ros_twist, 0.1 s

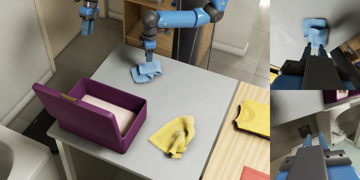R 437 -305 212, 38 0 -93, 93 0 38, 28. L 351 -16 115, -3 -1 -100, -81 -59 3, 28. Base. Camera 1448 541 1225, -58 -34 -74, -50 87 0

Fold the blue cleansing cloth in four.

right_twist: {linear: {x: 0.000, y: 0.000, z: 0.000}, angular: {x: 0.00, y: 0.00, z: 0.00}}
right_gripper: {position: 0.028}
left_twist: {linear: {x: 0.052, y: -0.013, z: 0.006}, angular: {x: 0.00, y: -0.07, z: -0.70}}
left_gripper: {position: 0.028}
cmd_vel: {linear: {x: 0.000, y: 0.000}, angular: {z: 0.00}}
